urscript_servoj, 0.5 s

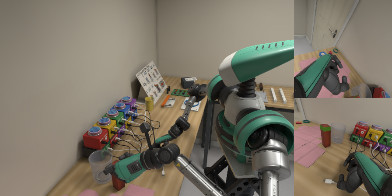R joints 34 63 -68 137 10 -65 105, 375 -104 77, 13 41 -90, 96 -27 2, 15, tips 17 26 107, 17 68 108, 6 43 74, -10 40 66, -21 39 60. L joints 33 64 -16 121 53 -60 107, 545 235 353, 50 -73 -47, -76 -63 18, 15, tips 17 -26 106, 17 -68 107, 6 -44 74, -10 -40 66, -21 -39 60. Torso joints 346. Base. Camera 415 858 895, 1 -90 -43, -100 1 -4
servoj([0.5943, 1.1005, -1.1837, 2.3969, 0.1808, -1.1277, 1.8341]) # right
rq_move(215) # right
set_thumb([0.017, 0.026, 0.107]) # right
set_index([0.017, 0.068, 0.108]) # right
set_middle([0.006, 0.043, 0.074]) # right
set_ring([-0.010, 0.040, 0.066]) # right
set_little([-0.021, 0.039, 0.060]) # right
servoj([0.5831, 1.1192, -0.2725, 2.1142, 0.9329, -1.0512, 1.8719]) # left
rq_move(215) # left
set_thumb([0.017, -0.026, 0.106]) # left
set_index([0.017, -0.068, 0.107]) # left
set_middle([0.006, -0.044, 0.074]) # left
set_ring([-0.010, -0.040, 0.066]) # left
set_little([-0.021, -0.039, 0.060]) # left
set_torso([0.346])
set_base([0.000, 0.000, 0.0000])

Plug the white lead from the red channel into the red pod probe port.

servoj([0.5407, 1.0716, -1.2606, 2.2347, 0.1379, -0.8084, 1.6670]) # right
rq_move(214) # right
set_ring([-0.010, 0.041, 0.066]) # right
servoj([0.5827, 1.1198, -0.2716, 2.1144, 0.9339, -1.0510, 1.8721]) # left
rq_move(216) # left
set_middle([0.006, -0.044, 0.073]) # left
set_little([-0.021, -0.040, 0.060]) # left
set_base([0.000, 0.000, 0.0001])
